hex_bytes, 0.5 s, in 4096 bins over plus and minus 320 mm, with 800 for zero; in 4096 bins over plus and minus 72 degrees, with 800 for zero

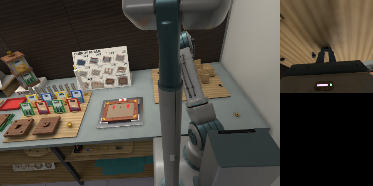R 169 741 989, -28 96 10, -32 0 -95, 12. Base. Camera 768, -8 63 77, 99 13 0

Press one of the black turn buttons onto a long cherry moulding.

65196A75C78D853614FFF800800800
